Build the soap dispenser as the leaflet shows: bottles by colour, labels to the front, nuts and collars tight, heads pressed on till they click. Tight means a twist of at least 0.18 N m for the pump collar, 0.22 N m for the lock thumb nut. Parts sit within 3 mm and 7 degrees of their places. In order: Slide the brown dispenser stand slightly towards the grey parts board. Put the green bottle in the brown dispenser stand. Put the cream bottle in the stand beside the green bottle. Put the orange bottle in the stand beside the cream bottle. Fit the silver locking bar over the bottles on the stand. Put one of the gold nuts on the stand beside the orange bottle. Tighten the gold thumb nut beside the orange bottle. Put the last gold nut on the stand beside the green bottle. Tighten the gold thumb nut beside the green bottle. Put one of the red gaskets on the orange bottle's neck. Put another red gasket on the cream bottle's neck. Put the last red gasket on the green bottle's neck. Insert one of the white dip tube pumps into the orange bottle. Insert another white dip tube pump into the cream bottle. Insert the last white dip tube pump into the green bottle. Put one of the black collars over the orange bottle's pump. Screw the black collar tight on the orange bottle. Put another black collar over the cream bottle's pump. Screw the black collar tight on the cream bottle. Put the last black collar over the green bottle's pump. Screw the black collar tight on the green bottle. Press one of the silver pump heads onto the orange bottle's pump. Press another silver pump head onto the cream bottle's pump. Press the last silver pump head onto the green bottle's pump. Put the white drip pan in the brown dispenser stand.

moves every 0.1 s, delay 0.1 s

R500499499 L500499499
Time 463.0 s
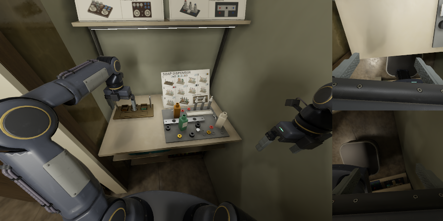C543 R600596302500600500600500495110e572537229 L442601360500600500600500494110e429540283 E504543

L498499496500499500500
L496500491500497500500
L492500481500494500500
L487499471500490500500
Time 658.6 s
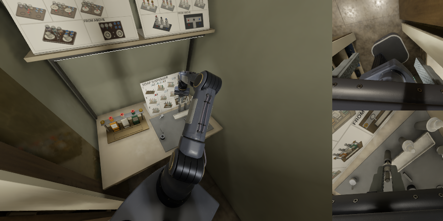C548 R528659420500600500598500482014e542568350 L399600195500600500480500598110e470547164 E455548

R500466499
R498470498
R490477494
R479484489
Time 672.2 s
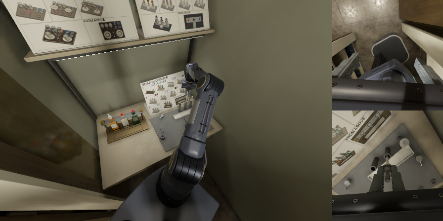C548 R541648427500600500599500484014e546572351 L399600195500600500480500598110e470547164 E455548

R483483490
R468488484
R456487478500499500500
R448488473
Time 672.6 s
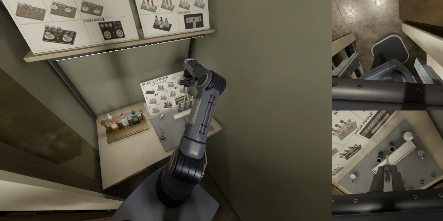C548 R535641424501600500599500484014e545567347 L399600195500600500480500598110e470547164 E455548

R444489471500499500500
R441491470500498501500
R442492470
R442492470499499500500e487490494
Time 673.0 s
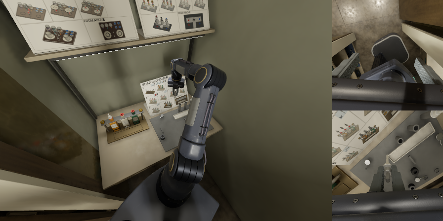C548 R512637412501600501599499486014e539557341 L399600195500600500480500598110e470547164 E455548

R441492470499499500500
R440492471
R440493472500499500500
R441493473500498500500
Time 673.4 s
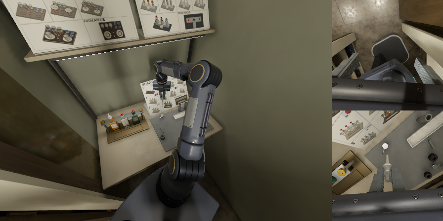C548 R486633399501600500599499488014e531553339 L399600195500600500480500598110e470547164 E455548

R439493473
R439493476e474505508
R439493478500499500500e470508510
R438493480e465511510
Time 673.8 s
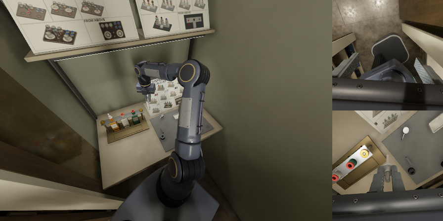C548 R465631389501600500599499489014e523554341 L399600195500600500480500598110e470547164 E455548

R438492482500498500500e460512509
R436493486e455516508
R439493490e452519506
R444495492500499501500
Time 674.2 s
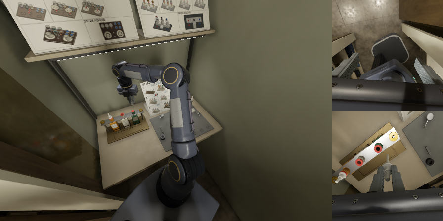C548 R439629382501600500600499491014e506559345 L399600195500600500480500598110e470547164 E455548

R456495495
R469496496
R482497497
R492498498
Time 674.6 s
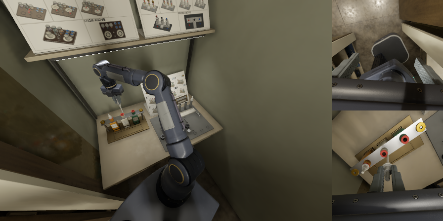C548 R420627379501600500600499492014e490566345 L399600195500600500480500598110e471547164 E455548

R498499500
hold
hold
hold
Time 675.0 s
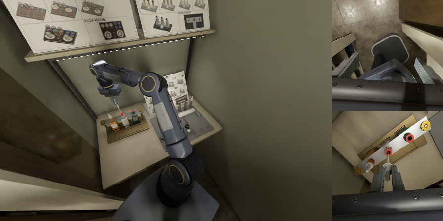C548 R417626379500600500600500492014e487567344 L399600195500600500480500598110e471547164 E455548

hold
R502499500
R503499500
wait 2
R501500499
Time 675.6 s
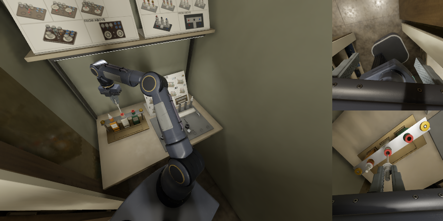C548 R418626379500600500600500492014e488567345 L399600195500600500480500598110e471547164 E455548

hold
R501502499500499500500
R502507500
R502515500
R502521500
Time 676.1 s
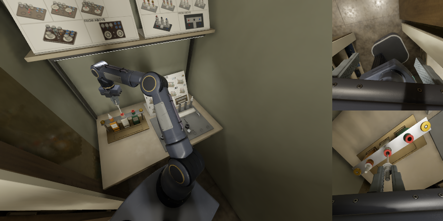C548 R418629379500600500600500493014e488567345 L399600195500600500480500598110e471547164 E455548

R502527500
R501532500
R501531499
R501526499
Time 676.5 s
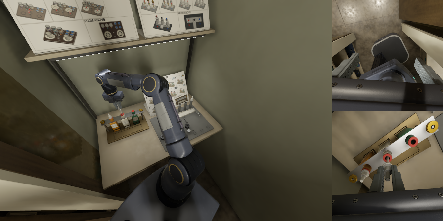C548 R418640379500600500600500493014e488570347 L399600195500600500480500598110e471547164 E455548

R501519500
R501516500
R501514499e500507505
R501515499
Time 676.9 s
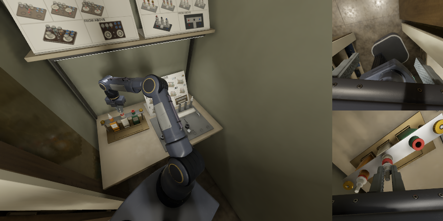C548 R418649379500600500600500493014e488572348 L399600195500600500480500598110e471547164 E455548

R501514499
R501510500
R501505500
hold
